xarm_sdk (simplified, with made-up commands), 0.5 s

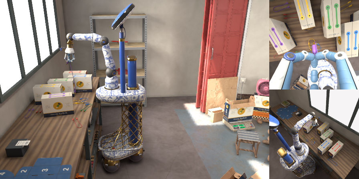R 475 31 426, 15 2 -99, -64 -76 -11, 0, tips 0 -7 133, 10 6 133, -5 3 134. Base. Camera -38 2438 1039, -6 -93 -36, -100 6 -1
arm.set_servo_cartesian([475.3, 30.7, 425.9, -173.7, -5.9, -41.1])
arm.set_gripper_position(1)
arm.move_thumb(0.0, -6.6, 133.0)
arm.move_index(9.9, 6.1, 133.5)
arm.move_middle(-4.9, 3.4, 133.6)
base.move(0.0, 0.0, 0.0)

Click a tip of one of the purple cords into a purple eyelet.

arm.set_servo_cartesian([482.7, 31.2, 446.6, -175.8, -8.1, -23.0])
arm.set_gripper_position(0)
arm.move_thumb(0.0, -0.5, 128.3)
arm.move_index(1.0, 0.7, 126.6)
arm.move_middle(3.3, -2.0, 126.3)
base.move(0.1, -0.1, 0.0)
